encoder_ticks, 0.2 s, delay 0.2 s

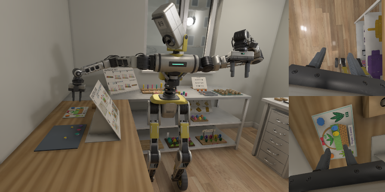R joints 93 136 -108 75 -92 69 -67, -36 -717 106, -1 -11 -99, -13 99 -10, 35. L joints 133 74 -97 129 -73 95 -134, 346 269 384, 34 -6 -94, -17 -99 0, 60. Torso joints 416. Base. Camera 1126 -290 495, -95 7 -29, 7 100 4
3109,3595,816,2897,1007,2832,1282,35,3564,2894,945,3515,1215,3133,525,60,416,0,0,2048

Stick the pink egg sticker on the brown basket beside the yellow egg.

3057,3582,929,3055,990,2893,1451,36,3562,2895,945,3516,1214,3132,525,60,417,0,0,2048
